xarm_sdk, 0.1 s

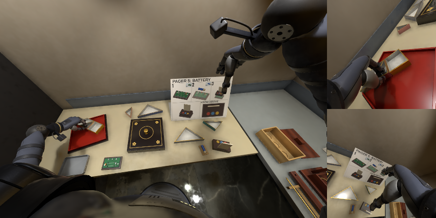R 492 -127 447, 0 0 -100, 100 0 0, 96, tips 15 -12 123, 21 106 124, 4 106 125, -13 107 122, -28 104 102. L 392 607 44, 20 -1 -98, -96 18 -20, 0, tips 14 -40 123, 23 -52 125, 5 -53 125, -10 -43 56, -22 -42 51. Base. Camera 126 15 678, 63 12 -76, 19 -98 0
right.set_servo_cartesian([492.4, -126.6, 447.3, -179.9, 0.0, 90.0])
right.set_gripper_position(850)
right.move_thumb(15.0, -12.0, 123.1)
right.move_index(21.1, 105.7, 124.2)
right.move_middle(4.0, 106.2, 125.3)
right.move_ring(-12.5, 106.7, 121.6)
right.move_little(-28.2, 104.4, 102.2)
left.set_servo_cartesian([391.9, 606.7, 43.6, -168.5, 1.6, -100.4])
left.set_gripper_position(0)
left.move_thumb(14.2, -39.8, 123.4)
left.move_index(22.9, -52.3, 124.9)
left.move_middle(5.4, -53.2, 124.5)
left.move_ring(-10.4, -42.5, 56.0)
left.move_little(-22.0, -42.1, 51.2)
base.move(0.0, 0.0, 0.0)

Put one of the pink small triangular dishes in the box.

right.set_servo_cartesian([492.5, -126.6, 447.3, -180.0, 0.0, 90.0])
right.move_thumb(14.9, -11.9, 123.1)
left.set_servo_cartesian([392.0, 606.8, 39.4, -168.4, 1.7, -100.4])
left.move_thumb(15.2, -51.8, 118.5)
left.move_index(21.9, -45.3, 121.9)
left.move_middle(5.4, -47.2, 121.5)
left.move_ring(-10.2, -42.0, 56.2)
left.move_little(-21.5, -41.9, 51.3)
